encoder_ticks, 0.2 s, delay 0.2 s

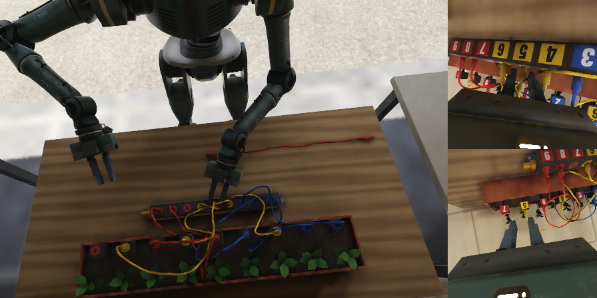R joints 34 76 -55 125 18 -38 64, 503 -288 1019, 84 19 -50, -21 98 0, 24. L joints 20 11 -41 90 0 -41 25, 566 11 886, 79 -36 -50, 42 91 0, 24. Torso joints 471. Base. Camera 752 58 1729, -40 -1 -92, 8 100 -4
2435,2916,1427,3467,2248,1618,2774,24,2281,2176,1578,3075,2052,1576,2332,24,471,0,0,2048

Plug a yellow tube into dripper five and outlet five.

2435,2916,1427,3467,2248,1619,2774,24,2240,2212,1585,3175,2050,1527,2335,24,471,0,0,2048
